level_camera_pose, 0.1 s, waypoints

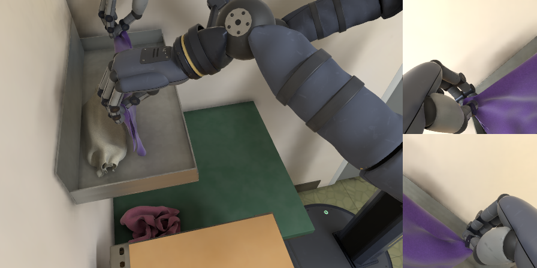R -170 340 560, -36 92 -13, -87 -39 -30, 0, tips 16 54 119, 17 59 126, 3 53 124, -13 50 122, -28 52 109. L -120 340 347, -39 92 -1, 92 39 3, 0, tips 18 -50 119, 23 -62 126, 5 -55 124, -12 -53 122, -28 -55 109. Camera 818, 0 76 64, 100 1 0
R458585390464592487413461470000t500500500i500500500m500500500r500500500l500500500 L470585337461592499592539503000t500500500i500500500m500500500r500500500l500500500

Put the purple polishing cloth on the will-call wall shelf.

R461589391460590486415457470000t503517490i502477490m501493496 L473589338458591499591542502000t501481490i497520492m500505497l500499500
